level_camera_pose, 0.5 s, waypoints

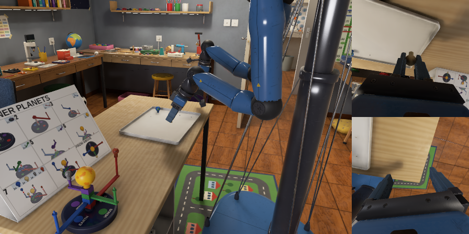R 148 396 1484, -13 99 11, -10 -12 99, 94. L -16 433 1053, -45 88 14, -27 1 -96, 25. Base. Camera 535, 1 38 93, 100 -2 0
R537599621487599511490488599094 L496608513455588514473501404025 B500500500

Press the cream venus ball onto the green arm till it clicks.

L481604471454588488525500403017
